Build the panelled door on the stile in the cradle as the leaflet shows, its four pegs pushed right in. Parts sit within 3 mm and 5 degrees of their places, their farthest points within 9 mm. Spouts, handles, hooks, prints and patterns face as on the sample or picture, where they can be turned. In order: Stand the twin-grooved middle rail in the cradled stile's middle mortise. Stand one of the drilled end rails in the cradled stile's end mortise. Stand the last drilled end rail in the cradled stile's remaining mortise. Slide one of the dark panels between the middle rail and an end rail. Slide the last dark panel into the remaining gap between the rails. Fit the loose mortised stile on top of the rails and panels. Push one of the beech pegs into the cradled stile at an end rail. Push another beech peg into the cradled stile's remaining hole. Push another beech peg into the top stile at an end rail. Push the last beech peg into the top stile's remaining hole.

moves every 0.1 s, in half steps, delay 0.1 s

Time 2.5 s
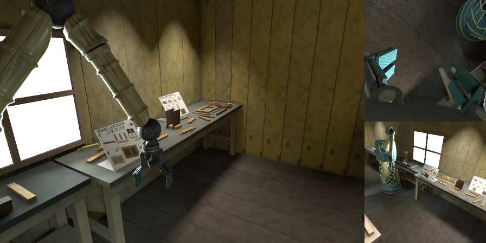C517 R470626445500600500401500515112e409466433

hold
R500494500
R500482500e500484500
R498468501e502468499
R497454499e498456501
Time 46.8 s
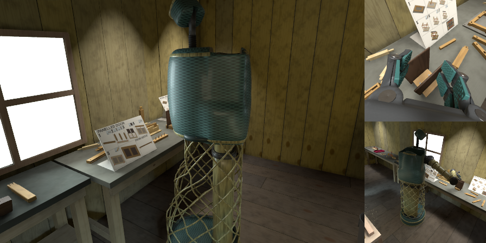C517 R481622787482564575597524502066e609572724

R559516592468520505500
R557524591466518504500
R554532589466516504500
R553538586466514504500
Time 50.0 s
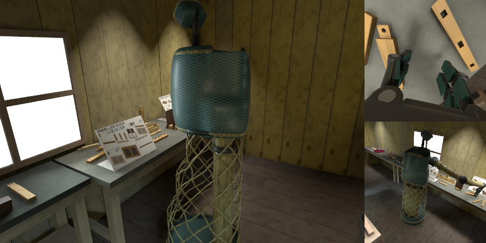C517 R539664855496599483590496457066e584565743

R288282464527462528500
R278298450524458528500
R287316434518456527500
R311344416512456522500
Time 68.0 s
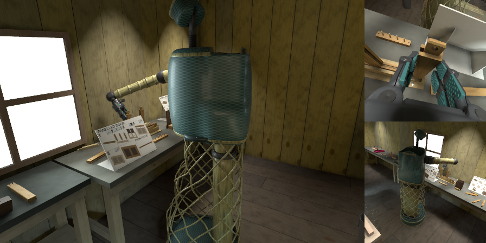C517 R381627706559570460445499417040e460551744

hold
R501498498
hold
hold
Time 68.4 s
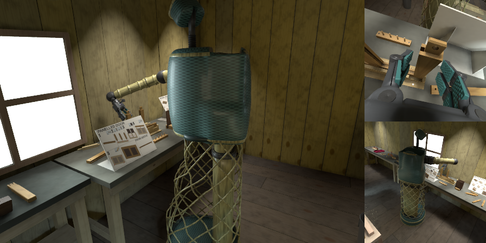C517 R381627707559570460445499417062e460551744

hold
hold
hold
hold
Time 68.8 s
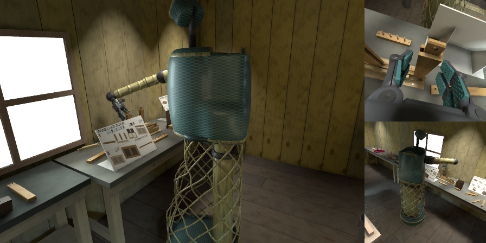C517 R381627707559570460445500417062e461551745

hold
hold
R494484501
R489468505500502500500
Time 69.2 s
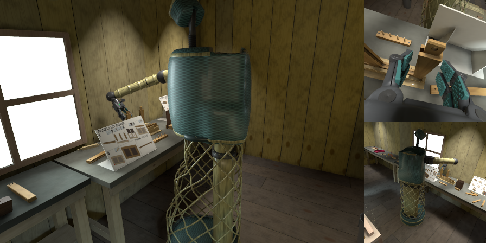C517 R381627707559570460445500417062e461551745

R487452508503506499500
R489448512505512496500
R497460512509522494500
R505480511513530492500
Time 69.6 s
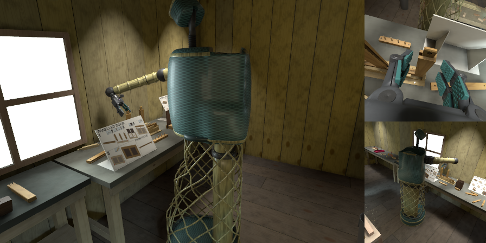C517 R378617709557570458439503421062e461547745

R508488510513534492500
R508488510513534492500
R506486509514534490500
R508486510514534490500
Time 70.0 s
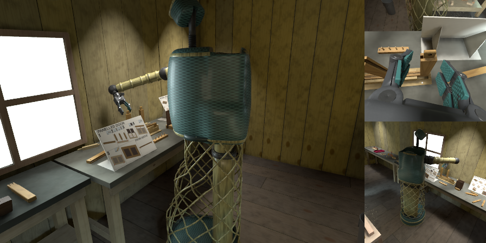C517 R380615712551571452422514439062e466544748

R508488510513534492500
R508488510513534492500
R508488510514534493500e538498516
R508486510514534493500e538496516
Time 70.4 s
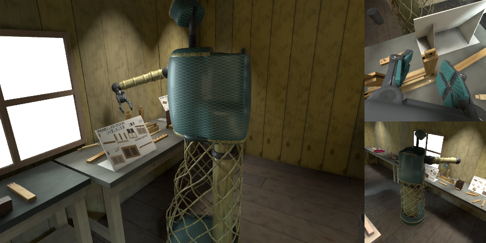C517 R381612714542574447411525463062e473542751

R509486508513534492500
R509486508513534492500
R511488509516534491500
R508488510514532493500
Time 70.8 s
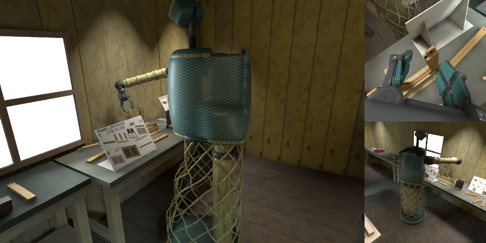C517 R383610716533577445406533490062e481540754

R509488508514532493500
R510488507514534493500
R511486509514534493500
R512488508514534493500
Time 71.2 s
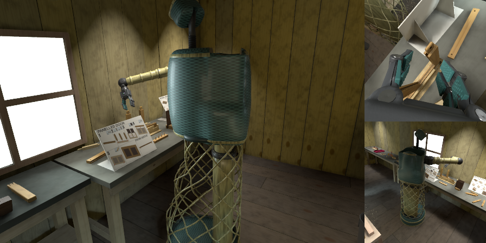C517 R385607719524581447409538518062e488538757

R512488508514534493500
R510488507514534493500
R512488508514534493500
R512488508514532493500
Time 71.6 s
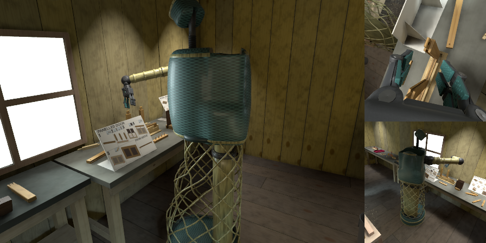C517 R387605721515586451420540545062e496536758

R513490506513532494500
R513488506513534494500
R514490507514534493500
R514490507514534493500
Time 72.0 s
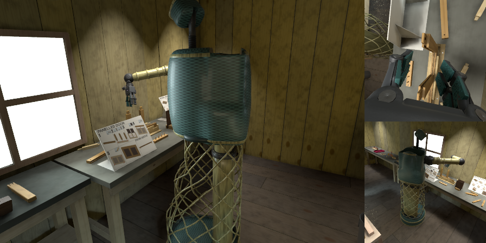C517 R390603723508590457436537567062e503534760

R516490506514534493500
R516490506514534493460
R516490506513534494460
R517492507515534496460
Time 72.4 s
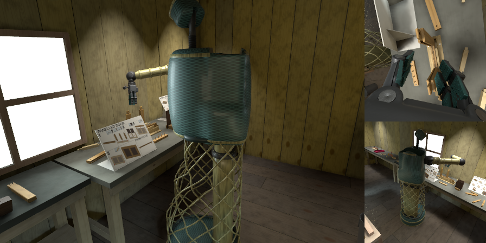C517 R393601724503594466458532585048e509533761

R518492505515532496464
R518494505513534494500
R520496506513534494500
R520496506513534494500
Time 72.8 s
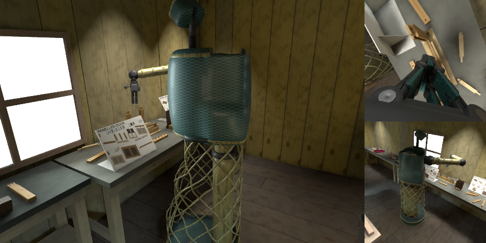C517 R397599726499597476482523596000e515533761

R522498507512534493500
R522500507512534493500
R520502509513536494500
R519504511513536494500
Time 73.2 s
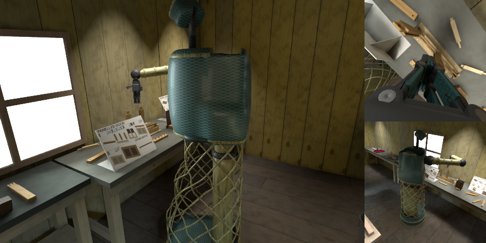C517 R402599728498599486509514599000e520534761

R523508513511534495500
R522510514509534497500
R522514517509536497500
R521518519509536497500
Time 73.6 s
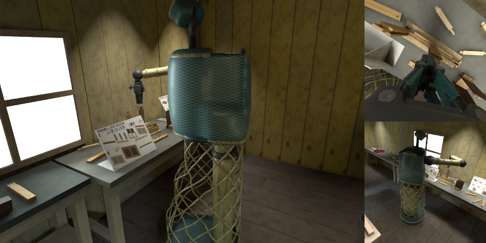C517 R407602732498600494535506593000e524535761

R518520517509532497500
R514520514507524497500
R508526510504514498500
R505530503
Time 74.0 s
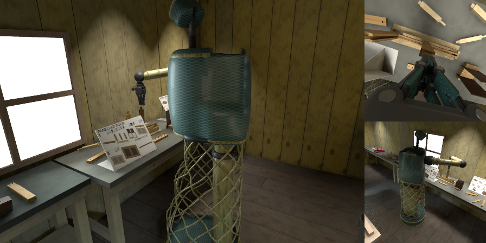C517 R410606736500600500554500584000e527536761

R501528498
R501524498
R504528498
R504534498
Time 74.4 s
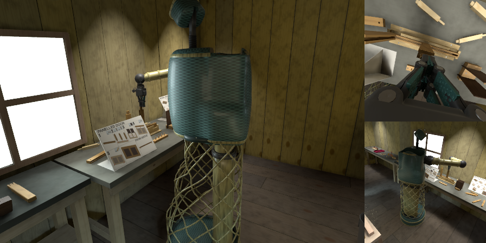C517 R411609736499600501555500583000e527536761

R504536498
R506538499
hold
R503538499
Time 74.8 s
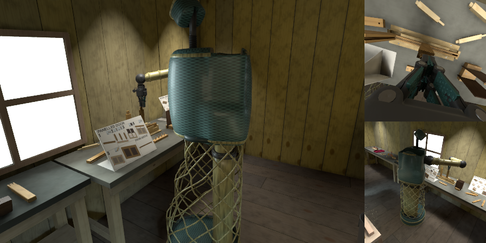C517 R411609735498600502555500583000e528537761

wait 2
R500526500
R500510500494500494540
R498482499496500495540
R499454497498500496540
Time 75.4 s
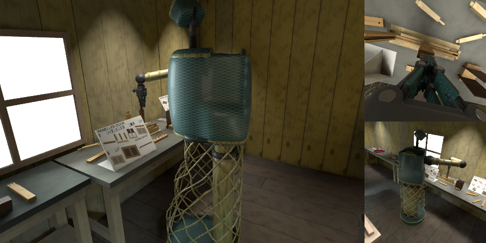C517 R411609735499600501555500583000e528537761

R501434496499498497538
R501430496
R499446494500500500500
R498466496
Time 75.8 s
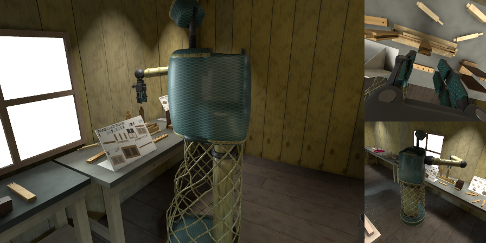C517 R411598736500600500555500584058e528535761

R499484497
hold
hold
hold
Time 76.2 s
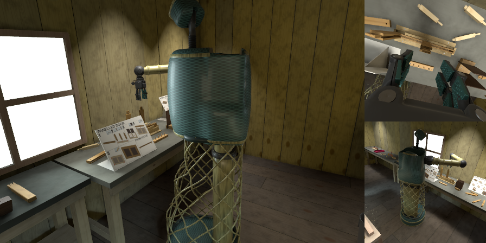C517 R411593735500600500555500583062e529535761

hold
hold
R499498494
R497498493
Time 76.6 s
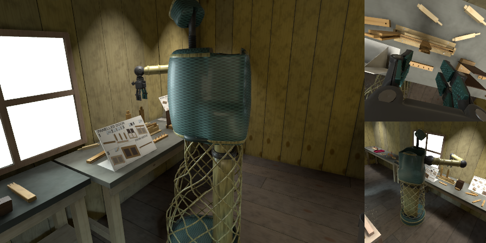C517 R411593736500600500555500583062e529535761

hold
hold
hold
hold
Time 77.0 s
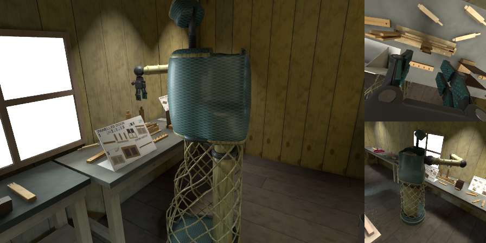C517 R411593735500600500555500583062e528535761

B500500494
B500500484
B500500472
R504498500 B500500461
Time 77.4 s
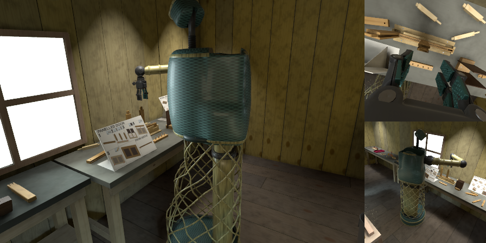C517 R414593737500600500557500582062e532534761

R506498501 B500500451
B500500442
B500500435
R501498498 B500500429
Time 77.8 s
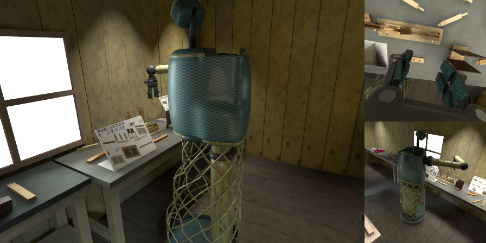C517 R439593753500600500568500573062e559535759

R503498499 B500500425
B500500422
B500500421
B500500423
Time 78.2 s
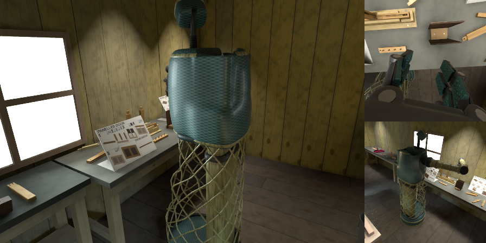C517 R481593769500600500583500556062e600535748

B500500426
B499500430
B499500437
R496498494 B500500445
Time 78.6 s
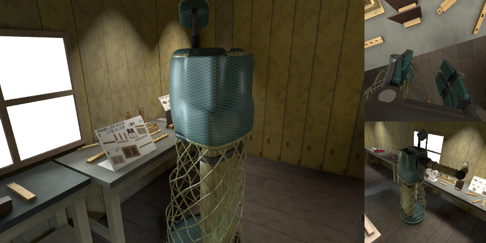C517 R526593775500600500593500537062e637535728

B500500454
R492500497 B500500465
R490498497 B500500477
B500500488
